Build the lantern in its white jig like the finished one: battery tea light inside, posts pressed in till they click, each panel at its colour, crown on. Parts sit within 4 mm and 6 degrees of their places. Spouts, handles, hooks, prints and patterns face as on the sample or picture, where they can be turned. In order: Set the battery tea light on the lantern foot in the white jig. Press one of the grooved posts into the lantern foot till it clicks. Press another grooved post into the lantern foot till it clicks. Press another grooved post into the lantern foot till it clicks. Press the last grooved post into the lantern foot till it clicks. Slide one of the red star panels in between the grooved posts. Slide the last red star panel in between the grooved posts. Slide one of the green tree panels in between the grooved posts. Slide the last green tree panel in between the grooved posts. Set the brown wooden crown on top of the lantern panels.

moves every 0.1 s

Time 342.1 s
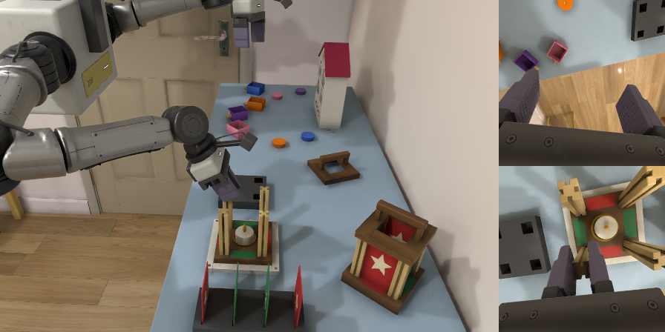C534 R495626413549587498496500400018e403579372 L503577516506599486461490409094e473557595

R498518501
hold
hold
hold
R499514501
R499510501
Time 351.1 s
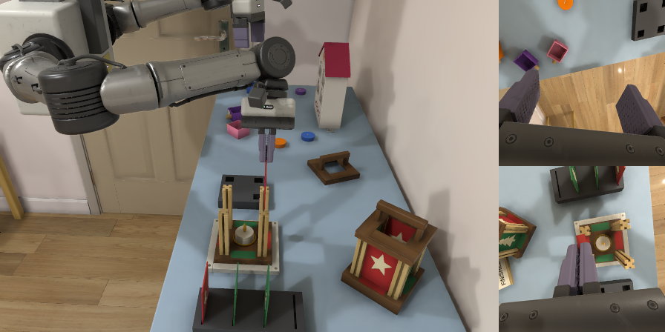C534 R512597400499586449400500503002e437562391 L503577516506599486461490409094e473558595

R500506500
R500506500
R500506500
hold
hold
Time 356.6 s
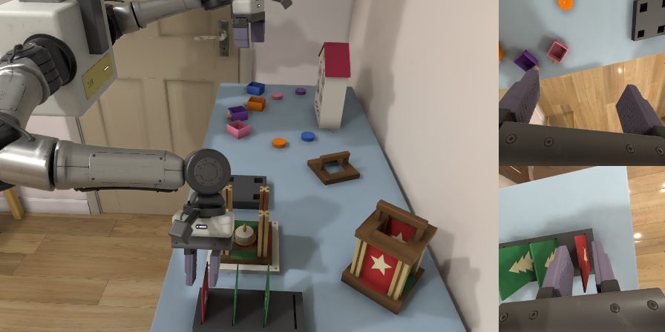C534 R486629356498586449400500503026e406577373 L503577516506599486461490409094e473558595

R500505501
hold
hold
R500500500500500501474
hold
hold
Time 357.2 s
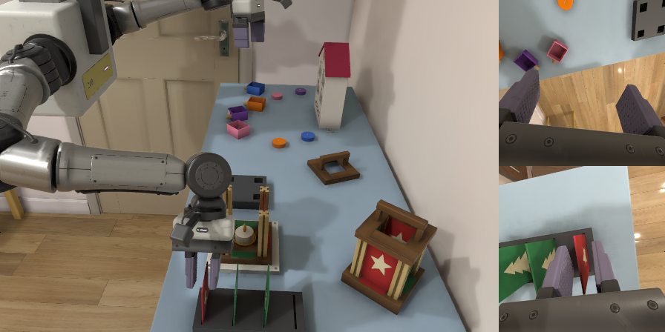C534 R486630357498586449400499503026e406577373 L503577516506599486461490409094e473558595

hold
hold
hold
hold
hold
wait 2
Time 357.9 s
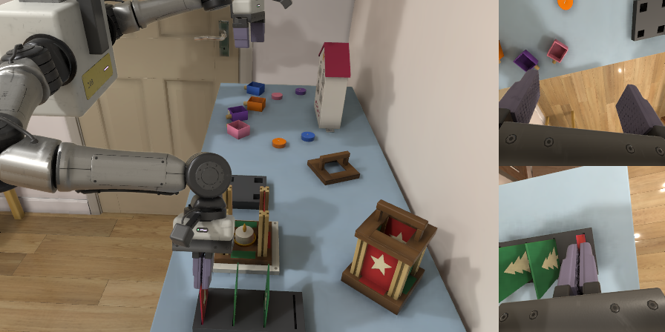C534 R486630357498586449400499503002e406577373 L503577516506599486461490409094e473558595

R500496500
R500490500
R500482499
R500473500
R501461503
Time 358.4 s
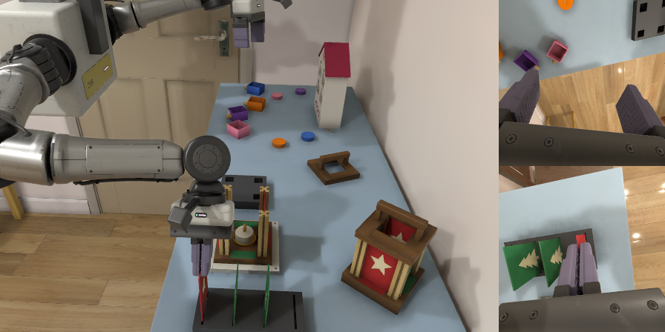C534 R486620357498586449400499503002e405576372 L503577516506599486461490409094e473558595

R501451507
R503449516500500500500
R504453526
R506464538e514485506
R507474546e518484508
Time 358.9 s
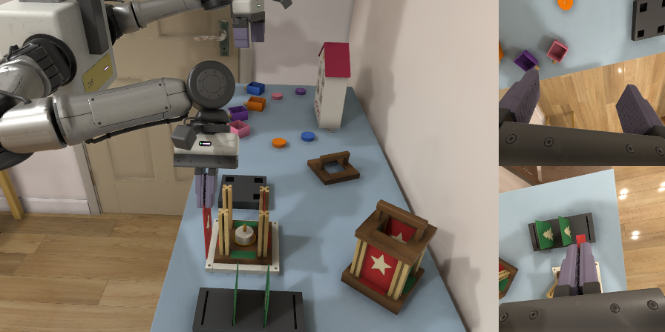C534 R488596371498586449400500503002e409569374 L503577516506599486461490409094e473558595

R508485551
R509494553
R509501553e524489512
R508505548e521482513
R505507534e515483511
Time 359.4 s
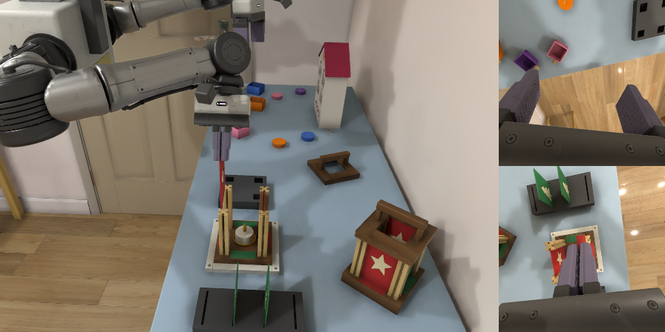C534 R492595398498586448400500503002e421562380 L503577516506599487461490409094e473558595

R503508519e508488507
R501506508
hold
hold
hold
R501501499
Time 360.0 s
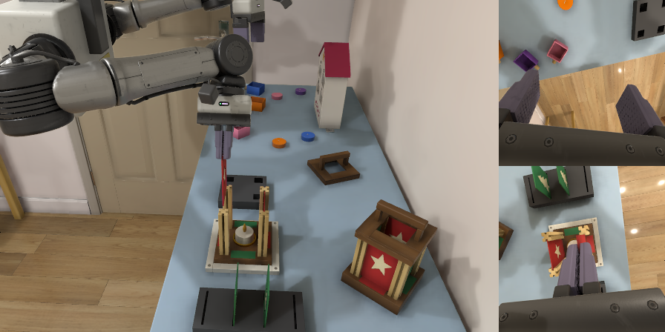C534 R492597401498586449400500503002e423559382 L503577516506599486461490409094e473558595

R501503499
R500505499
R500506500
R500506500
R500506500
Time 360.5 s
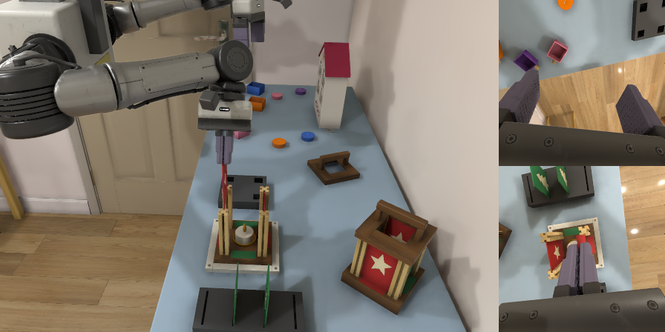C534 R492599401498586449400500503002e423560382 L503577516506599486461490409094e473558595

R500504500
hold
hold
R500506500
R500514500
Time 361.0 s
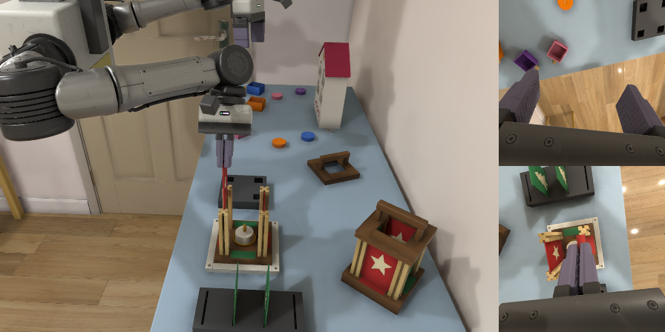C534 R492602401498586449400499503002e423560382 L503577516506599486461490409094e473558595

R500525500
R500533500
R499538500
R500537500e503509500
R500529500500500499500
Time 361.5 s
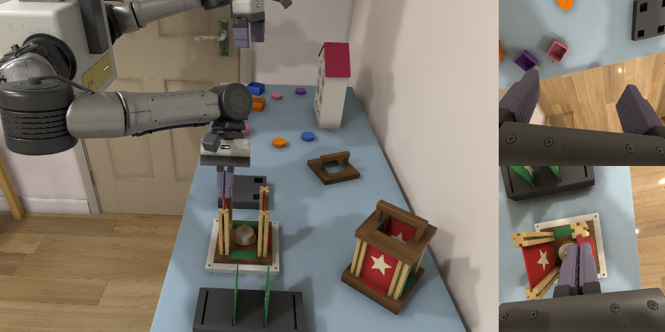C534 R492619401498586449400499503002e425566382 L503577516506599486461490409094e473558595

R500519500
R500513500500500500500
R500508500
hold
R500501500
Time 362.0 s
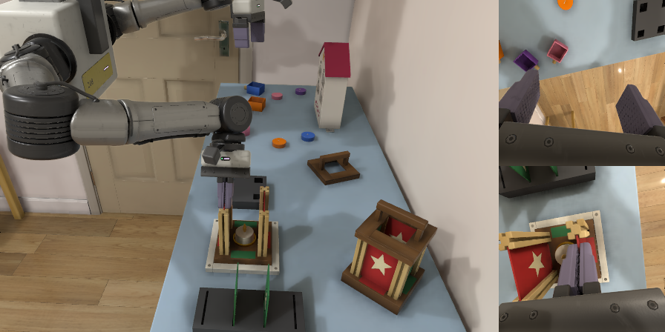C534 R492625401498586449400500503002e426568382 L503577516506599486461490409094e473558595

hold
hold
R500500500500500500524
hold
hold
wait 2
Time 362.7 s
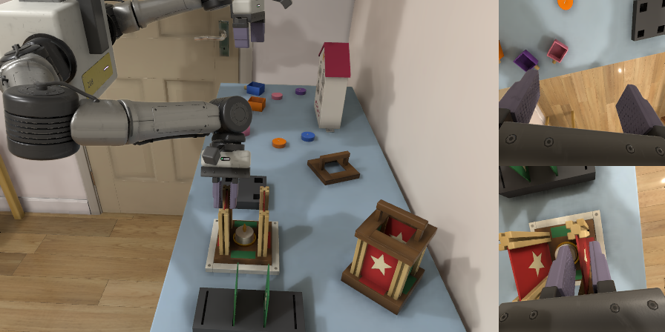C534 R492625401498586449400500503021e426568382 L503577516506599486461490409094e473558595

hold
hold
hold
R500489500
R500476499
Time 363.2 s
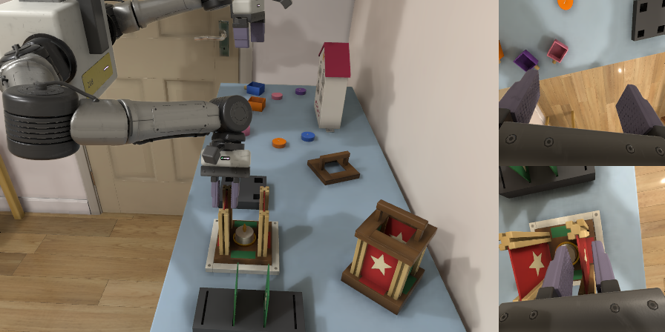C534 R492624401498586449400500503026e425568382 L503577516506599486461490409094e473558595

R501466493
R502463484
R504474469
R506487456e487498494
R507496448e487500494
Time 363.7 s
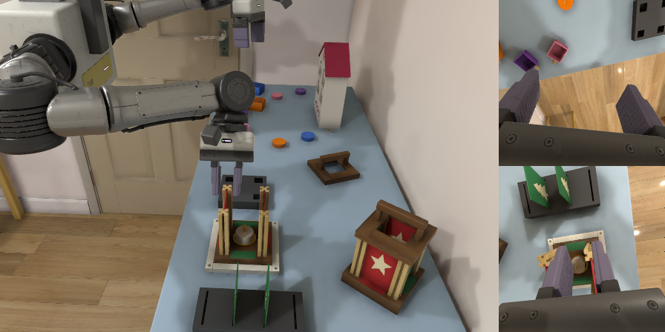C534 R494609388498586449400500503026e420565379 L503577516506599486461490409094e473558595

R508499446
R508502446
R507507448
R506518457
R504528469
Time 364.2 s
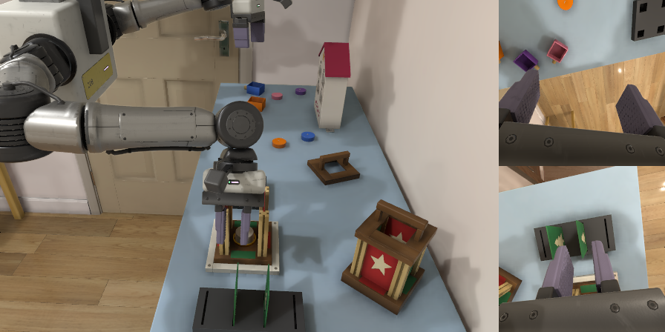C534 R498611362498586449400500504026e418568378 L503577516506599486461490409094e473558595

R503527483
R502520494
R501510500
hold
hold
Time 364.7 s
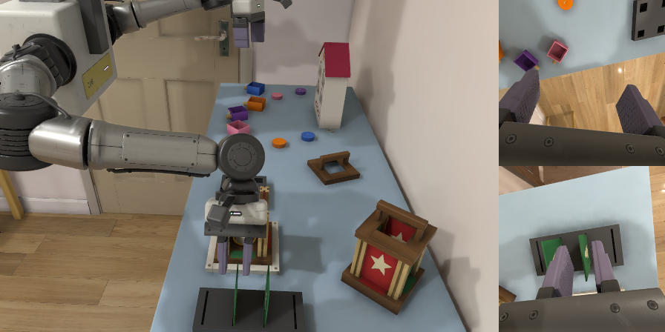C534 R499621356498586449400500503026e419571378 L503577516506599486461490409094e473558595

R500500500
R500501500
R500506500
R499511500501500500500
R500515500e501500501
R500517500
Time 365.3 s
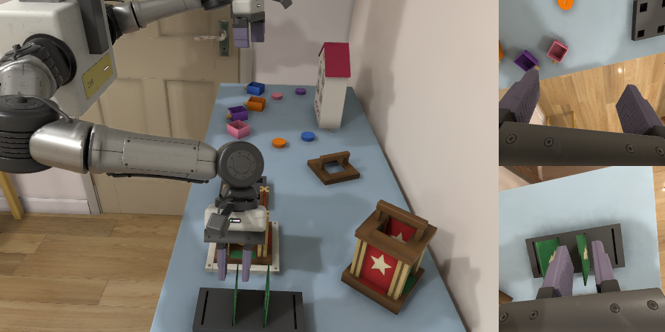C534 R499626356498586449400500503026e419571378 L503577516506599486461490409094e473558595

R500515500
R500511500
R500506500
hold
hold
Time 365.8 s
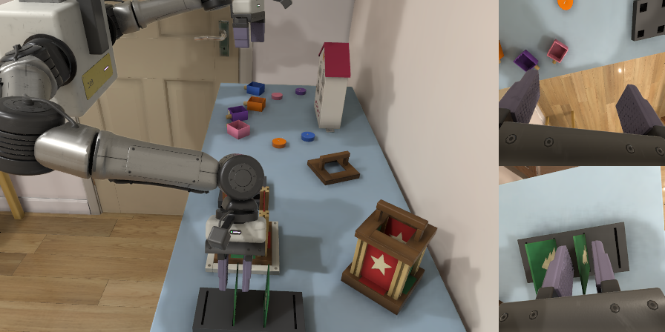C534 R499631356498586449400500503026e420573378 L503577516506599486461490409094e473558595

R500499500500500500474
hold
hold
hold
hold
hold
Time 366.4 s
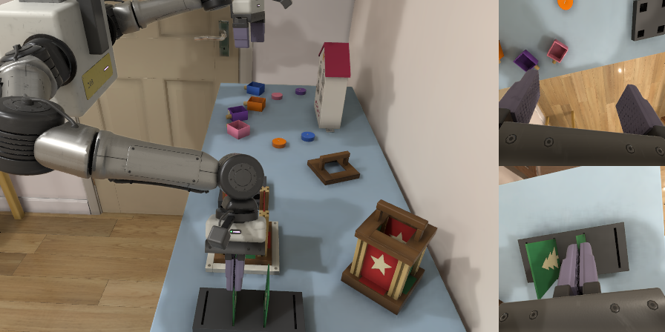C534 R499630356498586449400500503002e420573378 L503577516506599486461490409094e473558595

hold
hold
R500497500
R500493500
R500487500
R500482500500499500500
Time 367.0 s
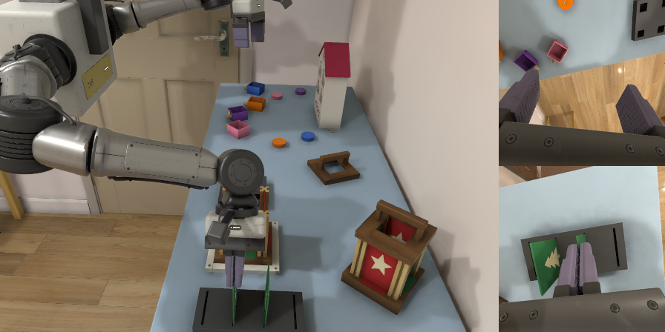C534 R499627356498586449400500503002e419572378 L503577516506599486461490409094e473558595

R500476500500495500500
R501472502500491500500
R502471504500486500500
R502470506500483500500
R502471510500482500500
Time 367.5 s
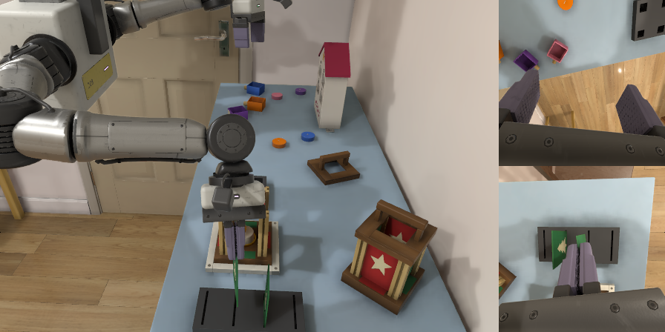C534 R499612358509586450401500483002e414568376 L503577516506599486461490409094e473558595

R502472514500482500500
R503474518500482500500
R503477521500482500500
R503480525500482500500e494493499
R503484528500482500500
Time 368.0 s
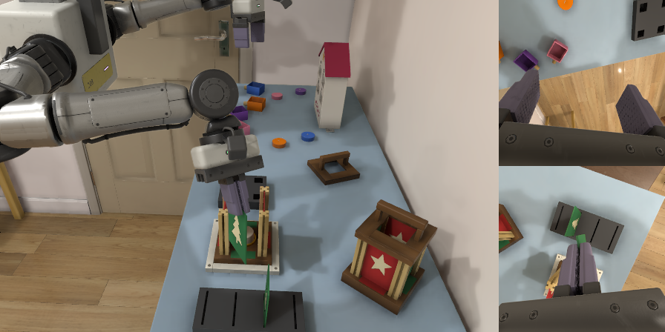C534 R501598368525586456413500450002e409566375 L503577516506599486461490409094e473558595

R504488529500482500500
R504492530500482500500
R503494532501482500500
R503496533501482500500
R503498533500482500500
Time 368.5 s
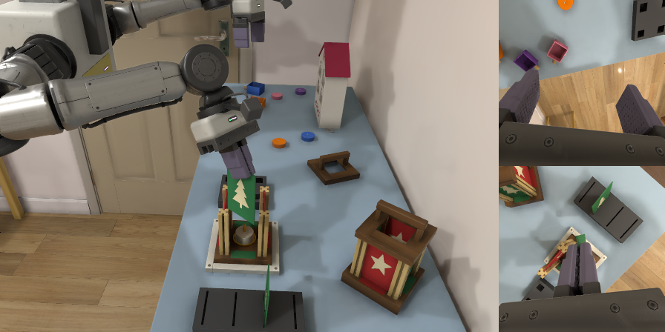C534 R502594385539586467435500424002e408565374 L503577516506599486461490409094e473558595

R503500533500482500500
R503501533500482500500e502497501
R503501533500481500500e503494502
R503501531500481500500e504497502
R502503529501482501500
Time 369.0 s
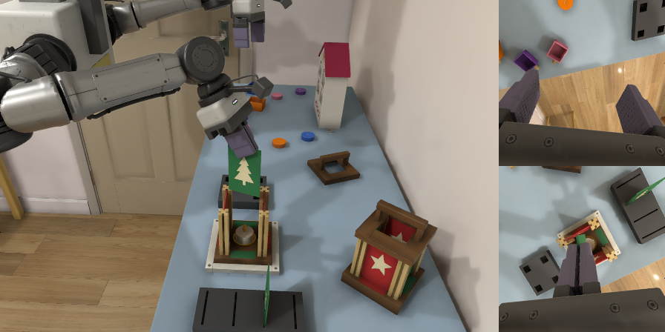C534 R504594403548586482466500406002e409563375 L503577516506599486461490409094e473558595

R502504524501482500500
R502504518500483500500
R501505511500485500500
R500504506500488500500
R500503502
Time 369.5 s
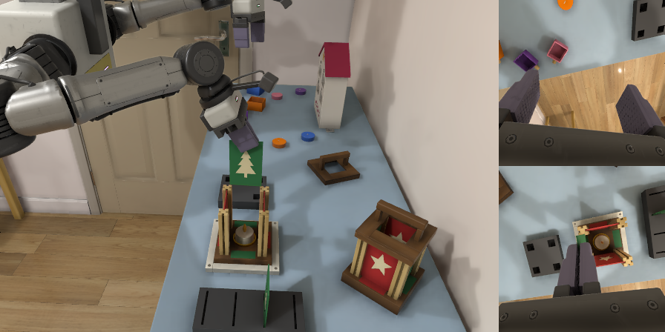C534 R504596412551586497495500400002e409565375 L503577516506599486461490409094e473558595

R500501501500498500500
hold
hold
R500502500
R501504500501500499500
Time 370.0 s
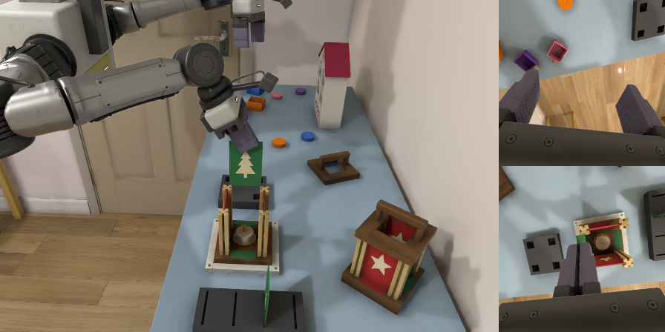C534 R504597413551586498496500400002e409565375 L503577516506599486461490409094e473558595

R501505500
R500506499500500500500
R500506500
R500506500
hold
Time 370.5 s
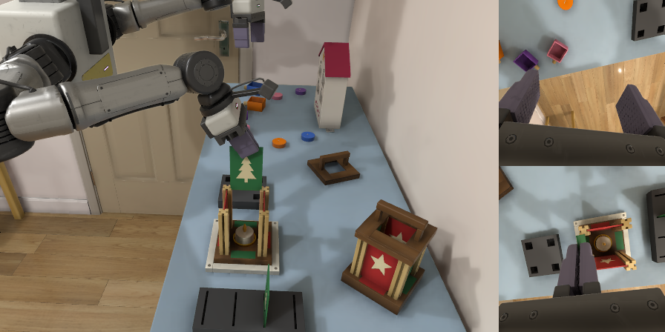C534 R504600413551586499497500400002e409566375 L503577516506599486461490409094e473558595

hold
R500500500
hold
R500501500
R500506500
R500514500
R500525500
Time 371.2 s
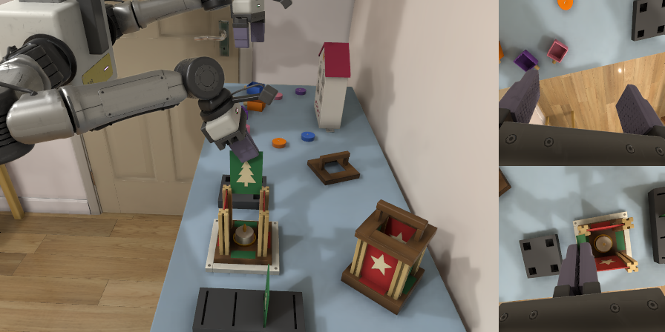C534 R504603412551586499496500400002e409567374 L503577516506599486461490409094e473558595

R500533500e500507499
R500537500e500506499
R500536500
R499529500
R499520501
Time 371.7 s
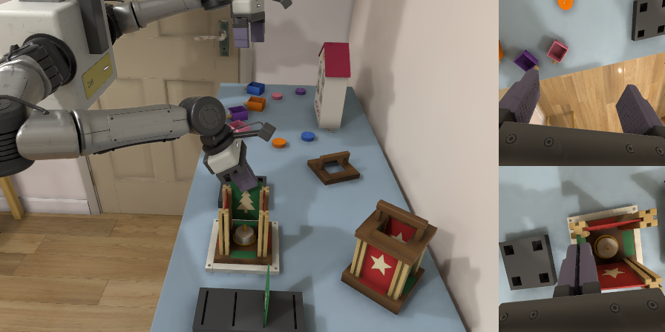C534 R504621413551586499496501400002e410571374 L503577516506599486461490409094e473558595

R500513500
R500508500
R500503500
R500501500
hold
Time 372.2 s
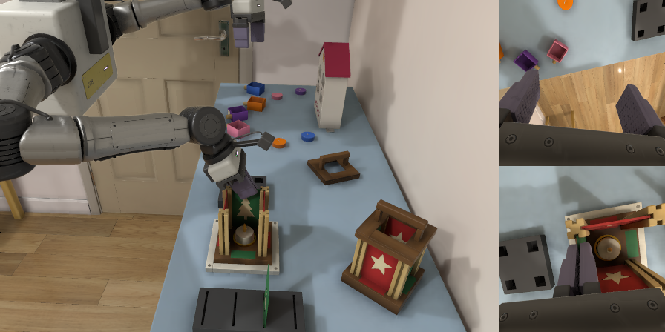C534 R504625413551586499496500400002e410573374 L503577516506599486461490409094e473558595

hold
R500500500500500500524
hold
hold
hold
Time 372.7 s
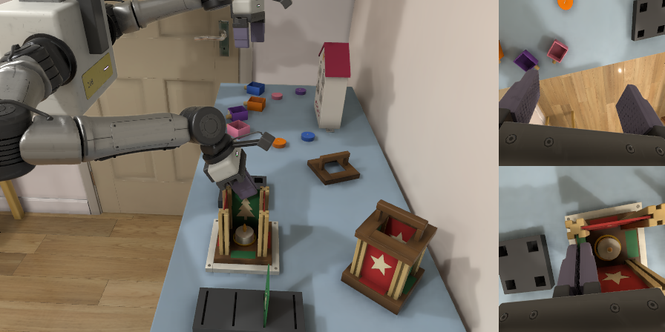C534 R504625413551586499496500400006e410573374 L503577516506599486461490409094e473558595

hold
hold
hold
hold
hold
hold
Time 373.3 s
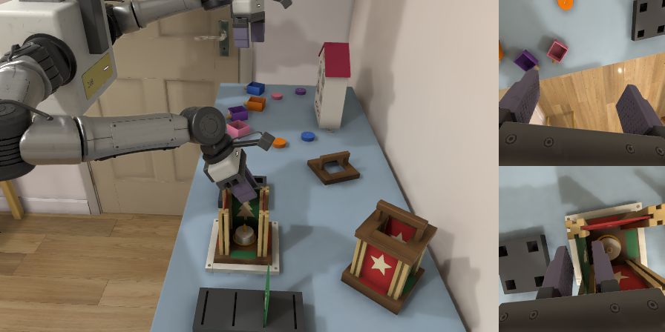C534 R504625413551586499497500400026e410573374 L503577516506599486461490409094e473558595

R500489500
R500479499500501500500
R501478496500505500500
R502482492500509500500
R503486485500514500500
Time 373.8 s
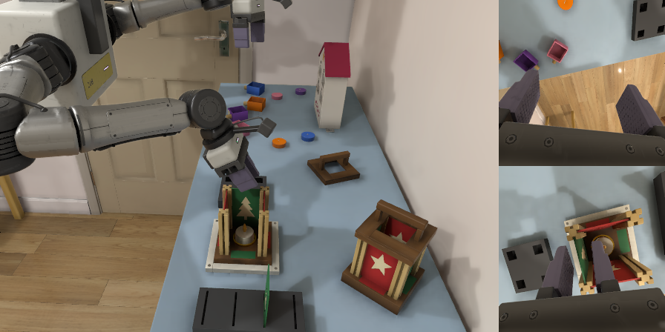C534 R505616410551586494487501401026e410571374 L503577516506599486461490409094e473558595

R503489478500517500500
R504491473500518500500e501495501
R504493471500518500500e501494501
R505495471500518500500
R505497471500518500500
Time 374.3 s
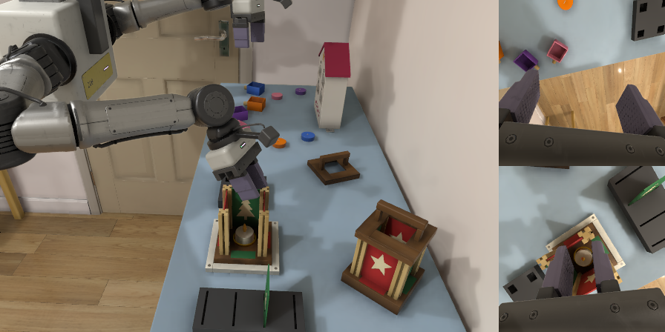C534 R507612395545586477454501411026e410569375 L503577516506599486461490409094e473558595

R504498471500519500500
R503498470500519500500
R504499470499518500500
R504500471499518500500
R504500472500518500500
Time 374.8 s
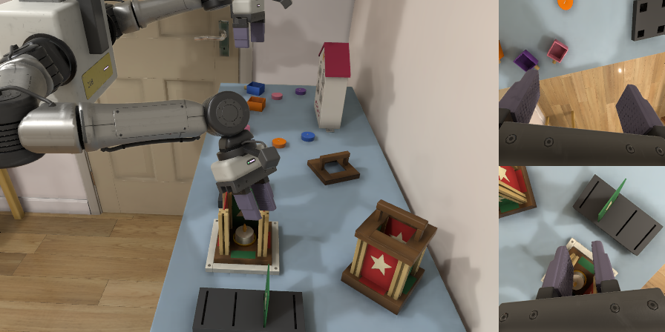C534 R510612379535586463426501433026e414568376 L503577516506599486461490409094e473558595

R504500471500518500500
R503502471500518500500e513495506
R503503472500518500500e512496506
R503504472500518500500
R503508474499518500500
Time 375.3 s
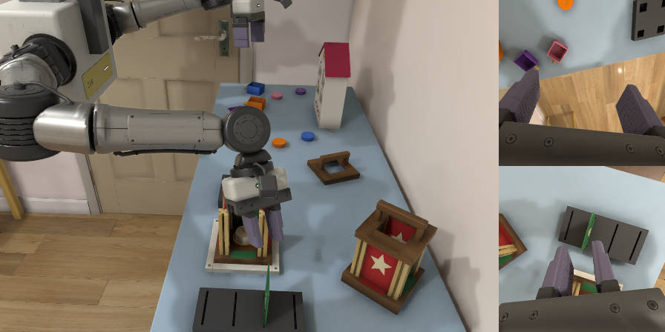C534 R512613363520586454407501462026e420567379 L503577516506599486461490409094e473558595

R503512477499518500500
R502513482500518500500
R500513489500518500500
R499512494500518500500
R499509497500515500500
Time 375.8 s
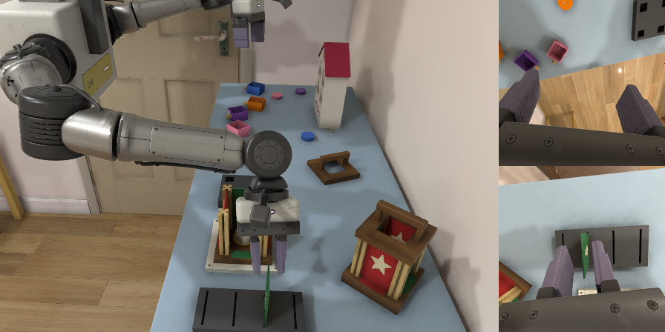C534 R512620356503586450400501495026e429570384 L503577516506599486461490409094e473558595

R499505499500511500500
R499502500500506500500
R500501500500502500500
hold
hold
R500505500499500501500
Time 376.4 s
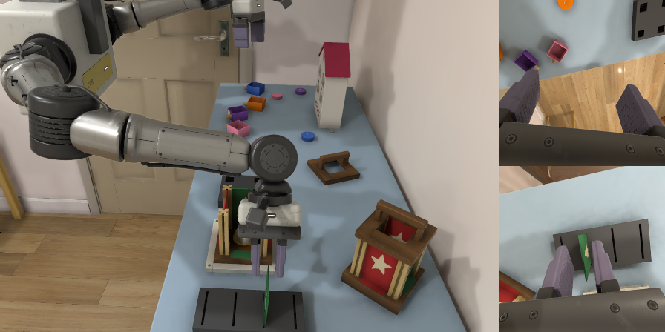C534 R512621356499586450400501503026e432571385 L503577516506599486461490409094e473558595

R500511501
R500516501
R500518500
R500516499
R500510500
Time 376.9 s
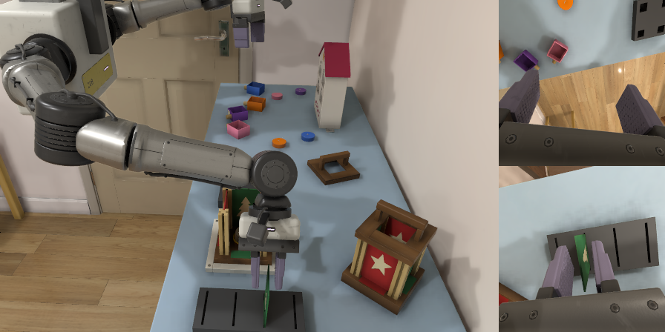C534 R512629356498586449400500503026e433574386 L503577516506599486461490409094e473558595

R500505500
hold
hold
R500500500500500500474
hold
hold
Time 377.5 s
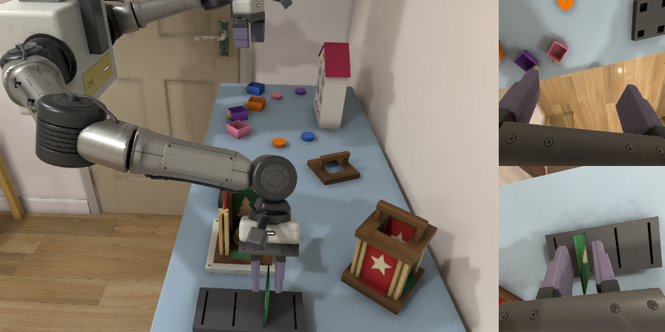C534 R512630356498586449400500503025e433574386 L503577516506599486461490409094e473558595

hold
hold
hold
hold
hold
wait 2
